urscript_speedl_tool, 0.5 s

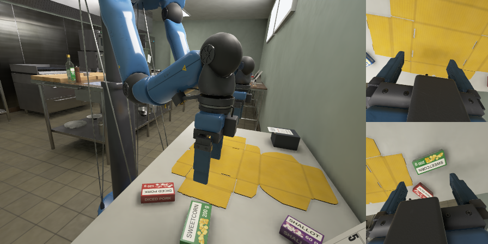R 67 210 342, 0 100 0, -41 0 -91, 94. L 252 228 757, 0 100 0, -41 0 -91, 94. Base. Camera 400, 2 32 95, 100 -5 0

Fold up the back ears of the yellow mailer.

speedl(in_tool([0.000, 0.000, 0.000, 0.00, 0.00, 0.00]), a=5) # right
rq_move(0) # right
speedl(in_tool([0.000, 0.000, 0.000, 0.00, 0.00, 0.00]), a=5) # left
rq_move(0) # left
set_base([0.016, -0.016, 0.025])
